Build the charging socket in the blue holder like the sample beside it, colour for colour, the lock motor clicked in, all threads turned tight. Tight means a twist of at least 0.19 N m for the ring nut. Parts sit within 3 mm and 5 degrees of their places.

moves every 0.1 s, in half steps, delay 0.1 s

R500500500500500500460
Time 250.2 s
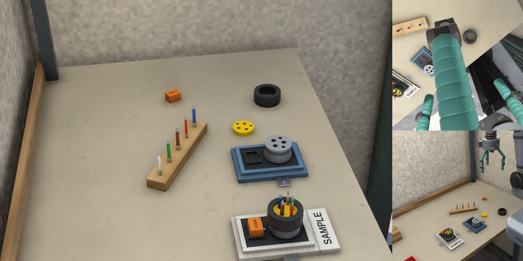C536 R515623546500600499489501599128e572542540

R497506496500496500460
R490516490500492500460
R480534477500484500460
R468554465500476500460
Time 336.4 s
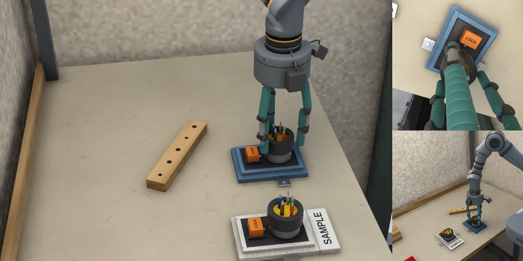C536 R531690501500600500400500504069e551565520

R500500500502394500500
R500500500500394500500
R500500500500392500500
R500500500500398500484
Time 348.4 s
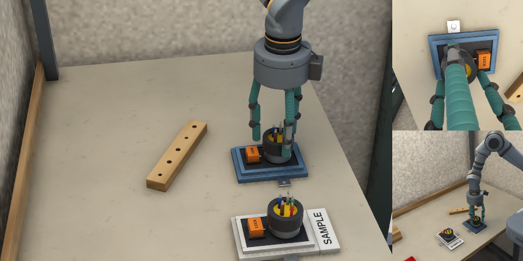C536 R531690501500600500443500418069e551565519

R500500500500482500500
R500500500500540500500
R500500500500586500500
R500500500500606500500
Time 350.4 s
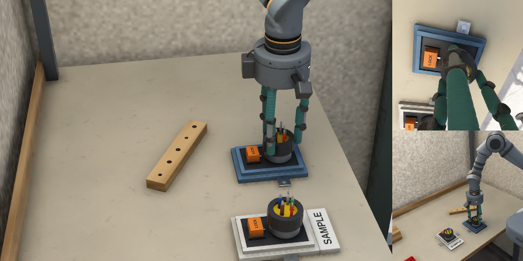C536 R531690501500600500564500577058e552566521

R500500500500608500500
R500500500500608500500
R500500500500606500500
R500500500500590500500
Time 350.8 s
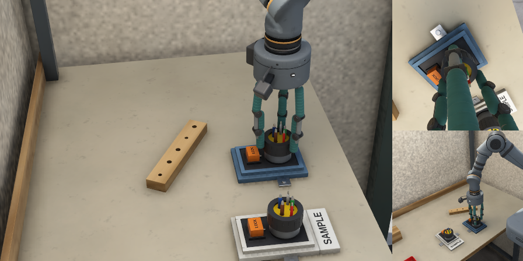C536 R531690501500600500600500507058e552566521

R500500500500570500500
R500500500500556500500
R500500500500546500500
R500500500500532500500e503504504
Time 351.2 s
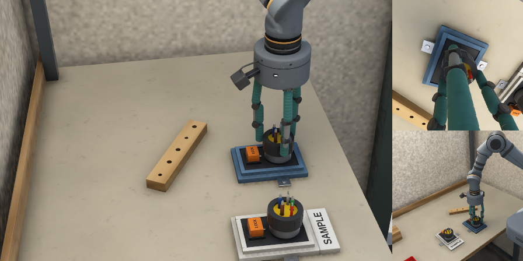C536 R531690501500600500592500461059e552566521

hold
hold
R500500502500508500516
hold
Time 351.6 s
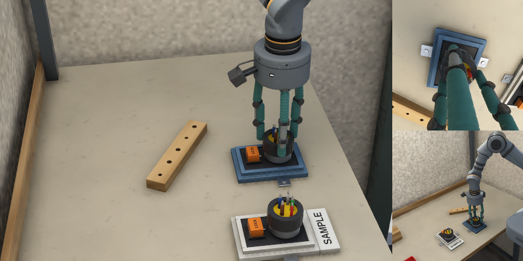C536 R531690501500600500589500454058e553566521

hold
hold
R498500498
hold
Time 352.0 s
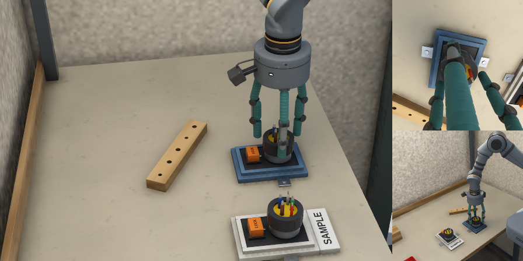C536 R531690502500600500588500452074e553566522

R500496500
R500482500
R500464500
R500444500
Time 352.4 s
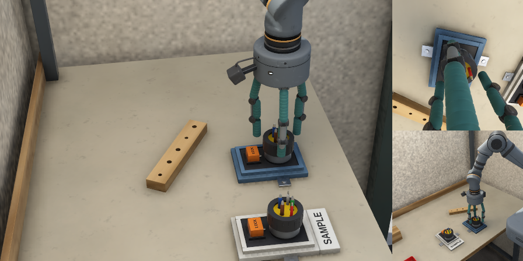C536 R530688501500600500588500452074e554564523

R502432500
R513428504
R524430508
R528432509502500500500
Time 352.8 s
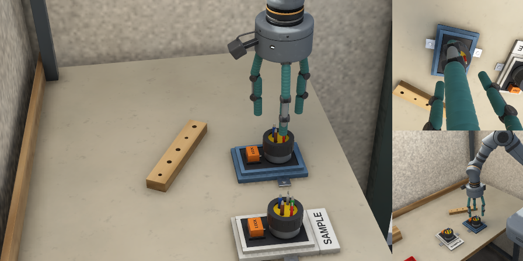C536 R532673502500600499588500452074e562554530

R526436508
R521452505
R513470504
R507486503
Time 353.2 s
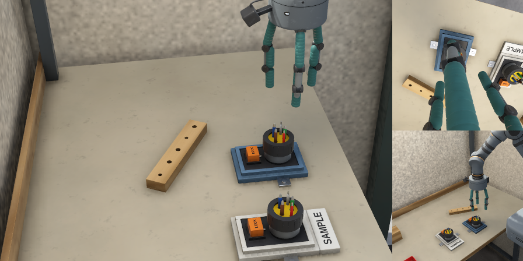C536 R537661504499600500588500452074e569549535

hold
hold
hold
hold
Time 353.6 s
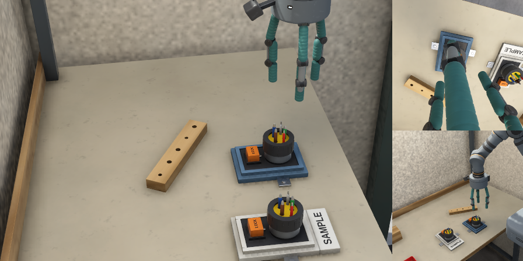C536 R538660504500600500588500452074e569549535

hold
hold
hold
hold
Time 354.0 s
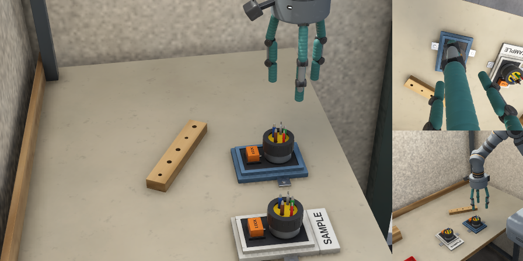C536 R538660504500600500588500452074e569549535

hold
hold
hold
hold
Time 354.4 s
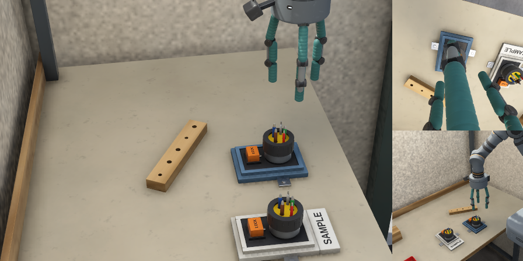C536 R538660504500600500588500452074e569549535

done
